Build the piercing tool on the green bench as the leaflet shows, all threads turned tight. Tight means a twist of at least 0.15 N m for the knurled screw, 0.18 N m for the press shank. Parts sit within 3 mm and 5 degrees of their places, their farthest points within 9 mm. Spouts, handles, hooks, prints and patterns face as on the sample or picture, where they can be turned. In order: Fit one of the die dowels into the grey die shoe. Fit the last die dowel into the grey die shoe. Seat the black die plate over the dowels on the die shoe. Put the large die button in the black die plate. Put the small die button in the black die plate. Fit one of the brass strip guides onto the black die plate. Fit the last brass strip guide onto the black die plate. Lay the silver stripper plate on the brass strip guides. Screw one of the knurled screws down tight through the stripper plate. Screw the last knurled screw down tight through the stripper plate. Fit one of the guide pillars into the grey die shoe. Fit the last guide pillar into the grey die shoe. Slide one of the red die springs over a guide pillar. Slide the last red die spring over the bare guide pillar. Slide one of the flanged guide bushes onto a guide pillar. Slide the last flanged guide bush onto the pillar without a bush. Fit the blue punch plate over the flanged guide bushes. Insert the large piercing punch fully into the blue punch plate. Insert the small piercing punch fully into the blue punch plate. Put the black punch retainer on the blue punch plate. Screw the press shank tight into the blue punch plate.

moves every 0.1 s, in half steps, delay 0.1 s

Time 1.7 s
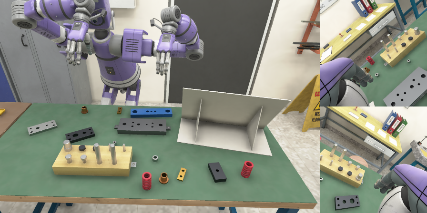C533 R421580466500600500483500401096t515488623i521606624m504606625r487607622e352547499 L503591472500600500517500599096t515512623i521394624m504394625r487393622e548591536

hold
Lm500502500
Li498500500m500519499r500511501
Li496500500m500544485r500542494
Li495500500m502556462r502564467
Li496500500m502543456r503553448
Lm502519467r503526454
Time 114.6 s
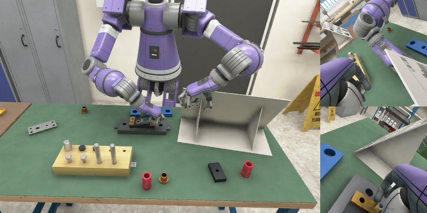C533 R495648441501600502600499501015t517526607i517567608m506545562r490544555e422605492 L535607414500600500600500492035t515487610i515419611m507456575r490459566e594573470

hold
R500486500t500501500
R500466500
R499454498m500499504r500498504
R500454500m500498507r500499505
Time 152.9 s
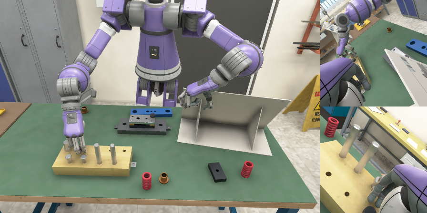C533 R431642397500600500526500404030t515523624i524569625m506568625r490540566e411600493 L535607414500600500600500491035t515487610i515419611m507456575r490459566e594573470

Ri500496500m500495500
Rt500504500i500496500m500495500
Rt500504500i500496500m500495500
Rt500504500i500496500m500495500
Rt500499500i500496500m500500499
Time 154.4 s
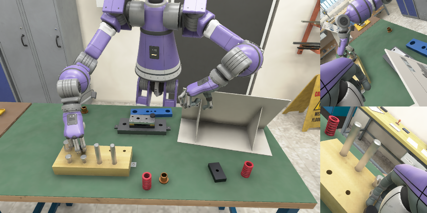C533 R431642397500600500526500404018t515528624i524561625m506561625r490540561e411600492 L535607414500600500600500492035t515487610i515419611m507456575r490459566e594573470

R500452500
R502452504500498500500r500501498
R510450511500488500500t500509498m500494498r500501498
R518452522500476500500t500511498i499496499
R530460536500468500500t500512497m499493497r500501498
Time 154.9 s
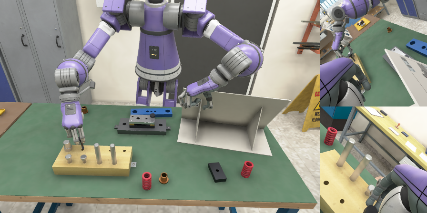C533 R432629398500600500532500405018t515528624i524561625m507561625r490541558e408596492 L535607414500600500600500492035t515487610i515419611m507456575r490459566e594573470

R538472548500464500500
R543482552502462499500t500511497i499495499r500501499
R545486553502460499500m500493497r500501499
R546488555502460499500
R544490556502462499500
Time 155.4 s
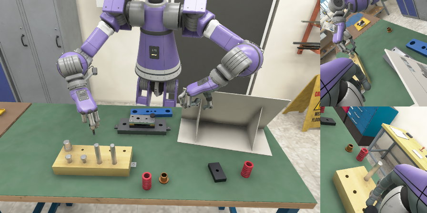C533 R443622411500600500562500422017t515529624i523561625m506561625r490543556e404597496 L535607414500600500600500492035t515487610i515419611m507456575r490459566e594573470

R543492554500462500500
R546494555500462500500
R546498555502462499500
R546498555502462499500
R544498554502462499500
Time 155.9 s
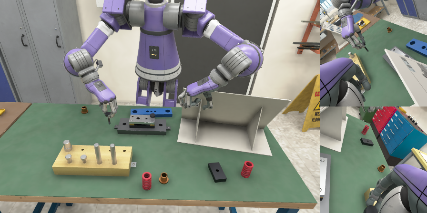C533 R455621426500600500585500448017t515529624i523561625m506561625r490543555e403599499 L535607414500600500600500492035t515487610i515419611m507456575r490459566e594573470

R543500554502462499500
R543504554500462500500
R545506553500462500500
R545510553502462499500
R541516549502464499500
